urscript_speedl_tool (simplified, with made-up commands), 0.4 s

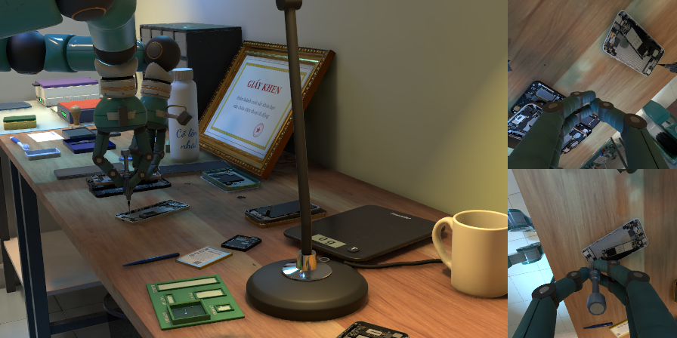R -234 314 1192, 0 100 0, 95 0 30, 4, tips 0 -11 145, 12 10 146, -12 11 146. L -230 339 1341, -20 95 -24, -34 -30 -89, 0, tips 0 5 145, 12 -3 147, -12 -5 146. Base. Camera 391, -1 25 97, 100 2 0

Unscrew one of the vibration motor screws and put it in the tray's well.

right: speedl(in_tool([0.006, 0.004, 0.002, 0.00, 0.00, 1.96]), a=5)
right: rq_move(255)
right: set_thumb([0.000, 0.000, 0.000])
right: set_index([0.000, 0.000, 0.000])
right: set_middle([0.000, 0.000, 0.000])
left: speedl(in_tool([0.000, 0.000, 0.000, 0.00, 0.00, 0.00]), a=5)
left: rq_move(255)
left: set_thumb([0.000, 0.000, 0.000])
left: set_index([0.000, 0.000, 0.000])
left: set_middle([0.000, 0.000, 0.000])
set_base([0.000, 0.000, 0.000])
